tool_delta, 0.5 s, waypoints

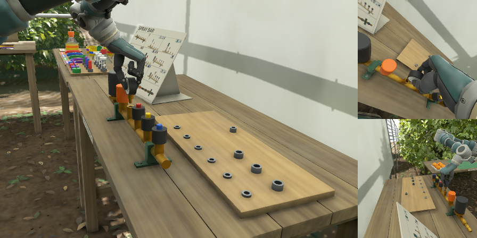R -128 221 870, 0 100 -1, 92 0 40, 5, tips 14 33 123, 15 61 125, 7 46 63, -10 43 55, -22 42 51. Base. Camera 369, 1 34 94, 100 -4 0

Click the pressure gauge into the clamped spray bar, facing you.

R501498504497500501495t506536481i508464480m500500500r500499500l501499500 B500500500
